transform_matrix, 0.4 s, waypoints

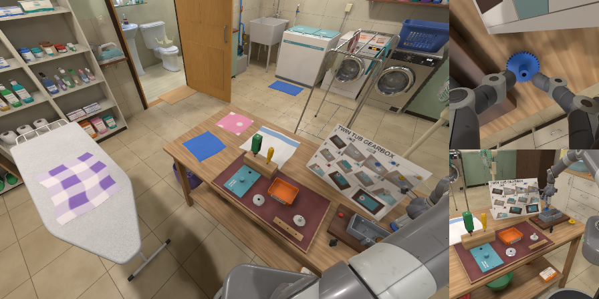R 480 -566 863, 3 -7 -100, 40 -92 7, 20, tips 0 -23 175, 30 109 169, 0 21 178, -30 109 169. Base. Camera 20 169 1680, 69 11 -72, 16 -99 0
matrix: 0.918 0.396 0.029 0.480 0.397 -0.915 -0.069 -0.566 -0.001 0.075 -0.997 0.863; gripper: 0.020; thumb: 0.000 -0.023 0.175; index: 0.030 0.109 0.169; middle: 0.000 0.021 0.178; ring: -0.030 0.109 0.169
base: 0.000 0.000 0.000

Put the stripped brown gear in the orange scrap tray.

matrix: 0.918 0.396 0.028 0.463 0.397 -0.915 -0.065 -0.549 0.000 0.071 -0.997 0.917; gripper: 0.022; thumb: 0.000 -0.024 0.175; index: 0.030 0.122 0.160; ring: -0.030 0.124 0.157
